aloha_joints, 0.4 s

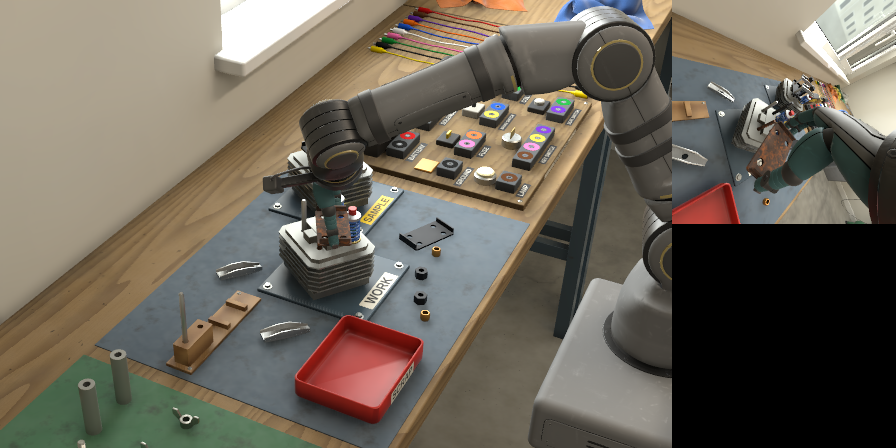R joints -12 23 19 91 -46 78 103, 490 96 164, -9 -5 -99, 49 -87 0, 74, tips 13 -4 104, 18 83 105, 4 84 105. Torso joints 498. Base. Camera 9 1082 887, 36 -75 -55, -90 -44 2
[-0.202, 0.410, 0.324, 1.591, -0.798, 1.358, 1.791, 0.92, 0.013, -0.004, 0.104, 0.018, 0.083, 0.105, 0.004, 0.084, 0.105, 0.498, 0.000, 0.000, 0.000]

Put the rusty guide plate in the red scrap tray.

[-0.393, 0.629, 0.318, 1.489, -0.640, 1.570, 2.312, 0.74, 0.013, 0.022, 0.104, 0.018, 0.065, 0.106, 0.004, 0.075, 0.105, 0.498, 0.000, 0.000, 0.000]
